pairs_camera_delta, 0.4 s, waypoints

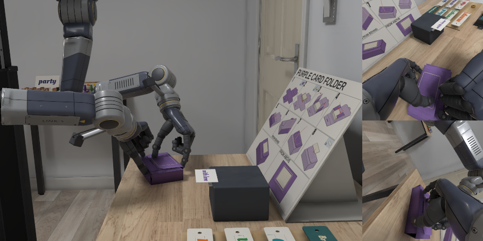R -100 104 988, 42 80 43, -17 -40 90, 49, tips 17 3 124, 15 90 125, 7 44 74, -10 40 66, -21 38 59. L -31 100 1004, -33 94 -8, -85 -26 46, 48, tips 16 -3 124, 15 -90 126, 6 -44 74, -10 -40 66, -21 -39 60. Base. Camera 363, -2 -97 -22

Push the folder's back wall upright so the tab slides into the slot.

R: position x=-6 y=-17 z=-9 rotation rx=-0.6 ry=+1.3 rz=+1.0 grip=-19 thumb thumb_x=-1 thumb_y=+13 thumb_z=-18 index index_x=+1 index_y=-16 index_z=-18 middle middle_x=+0 middle_y=+0 middle_z=+0 ring ring_x=+0 ring_y=+0 ring_z=-1 little little_x=+0 little_y=+0 little_z=+0 | L: position x=+6 y=-18 z=+0 rotation rx=-0.1 ry=+0.1 rz=-0.2 grip=-1 thumb thumb_x=-1 thumb_y=+0 thumb_z=+0 index index_x=+1 index_y=-1 index_z=+0 middle middle_x=+0 middle_y=+0 middle_z=+0 ring ring_x=+0 ring_y=+0 ring_z=+0 little little_x=+0 little_y=+0 little_z=+0 | base forward=+0 left=+0 turn_left=+0.0
